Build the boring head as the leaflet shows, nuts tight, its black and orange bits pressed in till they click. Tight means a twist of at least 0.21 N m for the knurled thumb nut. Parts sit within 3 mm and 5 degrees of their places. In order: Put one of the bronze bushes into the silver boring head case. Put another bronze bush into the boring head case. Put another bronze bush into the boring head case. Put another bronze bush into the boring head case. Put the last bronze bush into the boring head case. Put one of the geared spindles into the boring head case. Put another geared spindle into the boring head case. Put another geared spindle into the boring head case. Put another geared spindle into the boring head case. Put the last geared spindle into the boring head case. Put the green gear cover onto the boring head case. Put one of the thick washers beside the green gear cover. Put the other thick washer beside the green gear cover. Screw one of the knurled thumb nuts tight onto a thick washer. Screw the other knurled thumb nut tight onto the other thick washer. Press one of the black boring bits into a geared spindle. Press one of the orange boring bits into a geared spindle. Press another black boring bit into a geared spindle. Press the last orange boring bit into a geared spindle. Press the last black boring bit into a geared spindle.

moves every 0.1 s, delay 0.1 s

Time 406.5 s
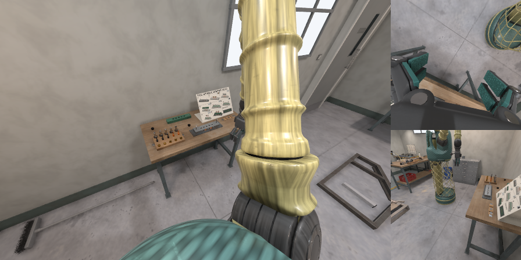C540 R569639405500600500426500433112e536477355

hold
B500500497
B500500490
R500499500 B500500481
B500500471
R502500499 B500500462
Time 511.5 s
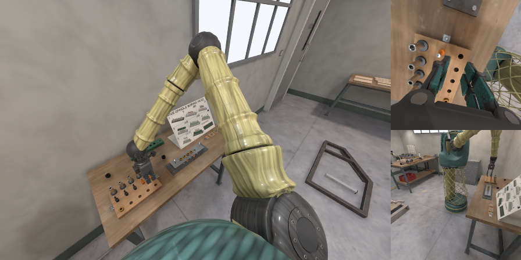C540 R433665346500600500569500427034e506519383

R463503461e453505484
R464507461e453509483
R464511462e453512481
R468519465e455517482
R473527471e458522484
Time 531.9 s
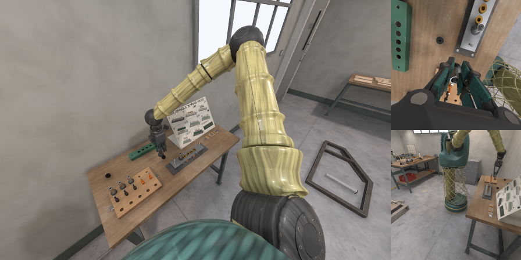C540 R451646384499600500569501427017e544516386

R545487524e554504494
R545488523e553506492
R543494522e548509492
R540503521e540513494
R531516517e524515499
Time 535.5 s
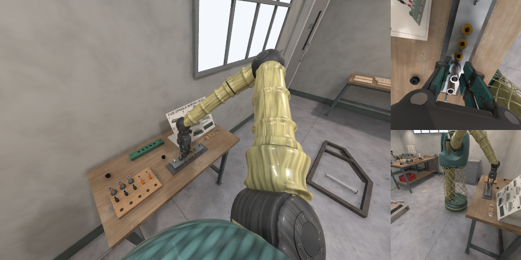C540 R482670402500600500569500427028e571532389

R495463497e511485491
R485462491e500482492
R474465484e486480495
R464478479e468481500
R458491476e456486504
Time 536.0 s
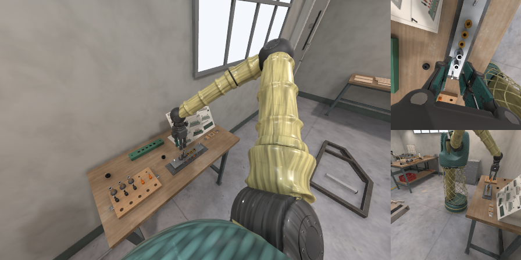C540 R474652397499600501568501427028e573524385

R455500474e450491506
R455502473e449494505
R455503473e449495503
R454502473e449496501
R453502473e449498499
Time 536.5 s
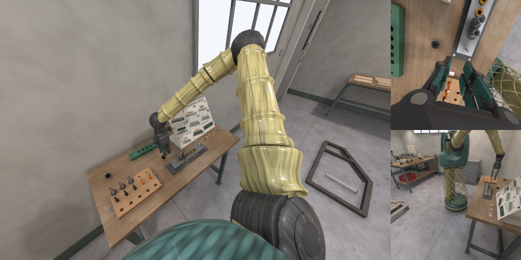C540 R451652383500600500568500427028e546518387

R453502473e450499498
R455503473e451501496
R455502474e452501494
R455502474e453504493
R455503474e454505492
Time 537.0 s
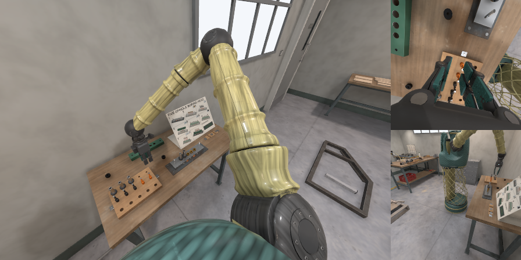C540 R426653368500600500569500427028e519517385

R456507475500500500500e453508491
R459512476500500500503
R467520481500500501503
R478529487
R488534493e476522500
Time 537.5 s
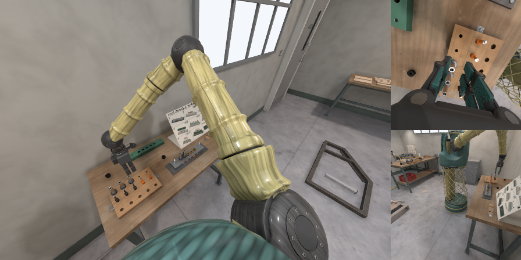C540 R406660356501600500568500427031e494521380

R495535497e482523502
R499530500e487519502
R500523500
R500514500
R500507500
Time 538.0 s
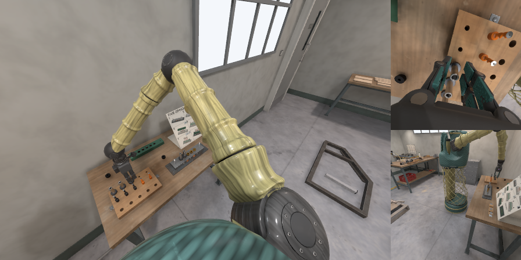C540 R403676355500600500569500427031e484532380

R501503500
hold
hold
hold
R500500500500500500469
hold
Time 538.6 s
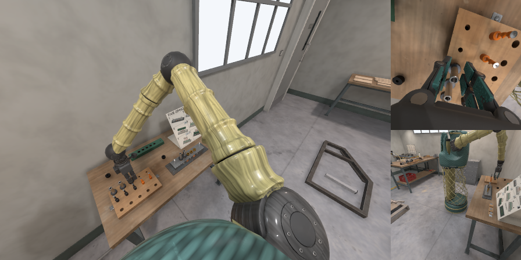C540 R403677355500600500568500427031e483533380

hold
hold
R500495499
R500486499
R500473500e512485500
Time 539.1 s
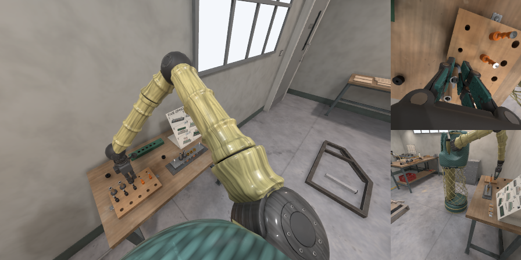C540 R403677355500600500568500427017e484532379

R501460501e519479500
R507453504e526475500
R516454509e535474502
R527463516e542479505
R536474522e547485508
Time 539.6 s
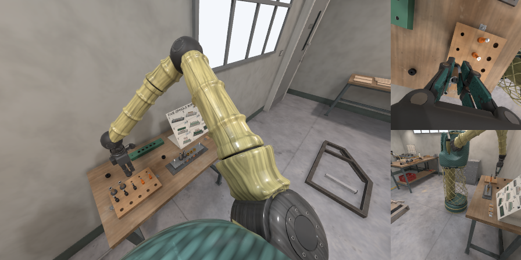C540 R407657357499600501568501427017e496521380

R543484525e550492510
R545490527
R545492527
R545492526e551498506
R545491527e552501505
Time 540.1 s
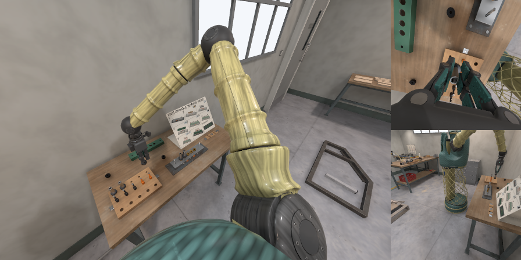C540 R428648370499600500568501427017e522515384

R546492527e553502503
R545492527e553504501
R545492527
R545492527
R545492527e551507495
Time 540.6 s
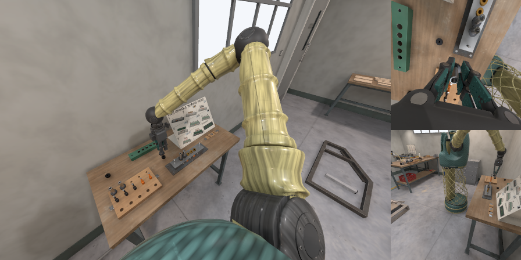C540 R453643385499600500568501427017e551516385

R545492527e552510494
R545492527e551510491
R543496526e547513491
R540502524e541516492
R534512521e529516496
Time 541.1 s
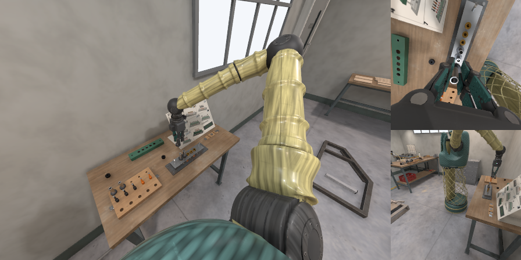C540 R477640400499600500568501427017e580522382

R525525515e515516501
R514535509e499516507
R507543504e490515510
R502539501e485513511
R500530500e487511509
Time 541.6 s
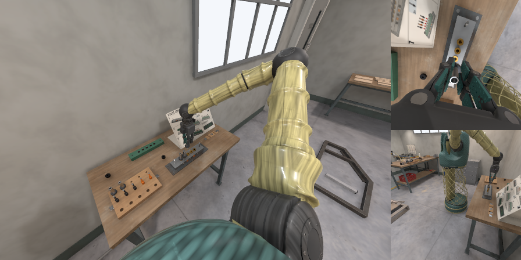C540 R488655407500600500568500427017e586531383

R500519499
R499510499
R499504499
R499501499
hold
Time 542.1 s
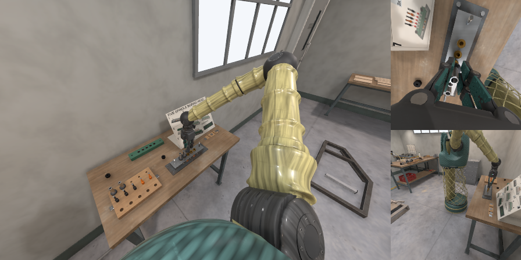C540 R488665407500600500568500427017e581534386

hold
hold
R500501499
R500503500
R500506500
R499507499
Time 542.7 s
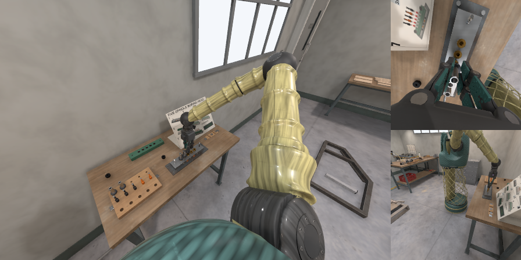C540 R488666407500600500568500427017e581534387

R499508499
R500509499
R500509499
R500508500
R500504500
